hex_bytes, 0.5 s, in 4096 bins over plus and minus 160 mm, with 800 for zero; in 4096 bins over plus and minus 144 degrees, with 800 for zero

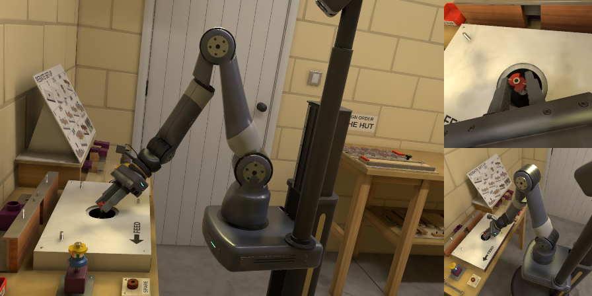R -258 481 1015, -57 66 -49, -65 0 76, 26. Base. Camera 542, 4 26 96, 99 -15 0

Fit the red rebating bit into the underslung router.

796805860800800800FFF800800800
